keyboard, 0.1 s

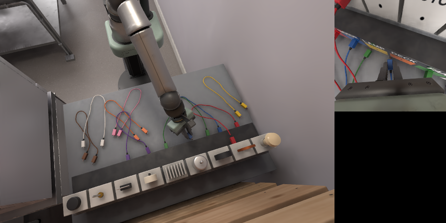R 94 751 186, 38 85 -37, -71 0 -71, 13. Camera 804, 0 93 37, 100 0 0

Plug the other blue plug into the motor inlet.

> a2 r17 e3 x13
